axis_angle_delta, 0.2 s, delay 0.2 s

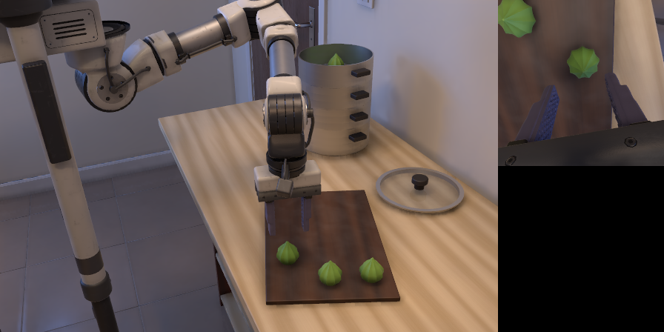R 464 -349 84, 0 0 -100, -95 31 0, 52. Base. Camera 94 -1033 644, 35 80 -48, 90 -43 -6

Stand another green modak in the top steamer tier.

position: -0.7 -0.8 -0.5; rotation: -0.47 0.56 0.68 0.6
base: 0.0 0.0 0.0
